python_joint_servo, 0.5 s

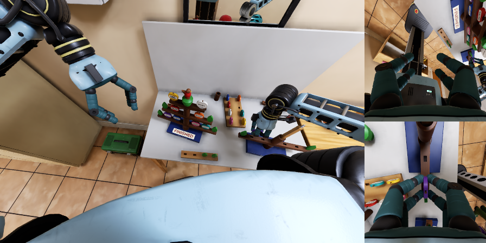R joints 99 106 -121 132 -111 85 58, 267 -418 143, -11 -14 -98, -88 47 4, 1, tips 19 -8 130, 19 9 131, -19 9 130, -19 -9 130. L joints 91 41 -69 108 -56 105 15, 343 97 390, -37 -20 -91, 48 -88 0, 43, tips 19 29 131, 19 -30 131, -19 -30 131, -19 29 131. Torso joints 779. Base. Head -14 60. Camera 117 -17 662, 48 -12 -87, -24 -97 0
right.servo_j([1.726, 1.844, -2.105, 2.308, -1.933, 1.485, 1.006])
right.gripper.move(0.001)
right.move_thumb(0.019, -0.008, 0.130)
right.move_index(0.019, 0.009, 0.131)
right.move_middle(-0.019, 0.009, 0.130)
right.move_ring(-0.019, -0.009, 0.130)
left.servo_j([1.596, 0.722, -1.213, 1.891, -0.979, 1.832, 0.268])
left.gripper.move(0.043)
left.move_thumb(0.019, 0.029, 0.131)
left.move_index(0.019, -0.030, 0.131)
left.move_middle(-0.019, -0.030, 0.131)
left.move_ring(-0.019, 0.029, 0.131)
torso.move(0.779)
base.move(0.000, 0.000, 0.000)
head.move(-0.243, 1.049)

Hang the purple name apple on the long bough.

right.servo_j([1.717, 1.841, -2.112, 2.303, -1.937, 1.471, 1.011])
right.gripper.move(0.000)
right.move_thumb(0.019, 0.015, 0.116)
right.move_index(0.019, -0.028, 0.102)
right.move_middle(-0.019, -0.027, 0.104)
right.move_ring(-0.019, 0.026, 0.105)
left.servo_j([1.597, 0.723, -1.212, 1.892, -0.979, 1.831, 0.269])
left.move_middle(-0.019, -0.029, 0.131)
